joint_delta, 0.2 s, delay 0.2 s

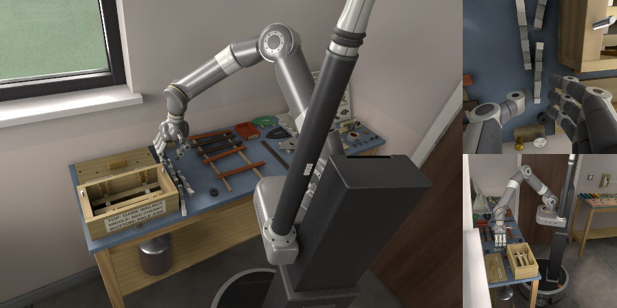R joints -25 41 31 99 -33 49 -56, 426 457 80, -4 12 -99, -28 95 12, 26, tips 0 -26 176, 30 22 178, 0 23 179, -30 23 178. Torso joints 820. Base. Camera -500 416 866, 75 -17 -63, -13 -99 11

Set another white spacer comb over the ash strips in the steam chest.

R492508492500494489510500t500499500i500500500m500500500r500500500 B500500500
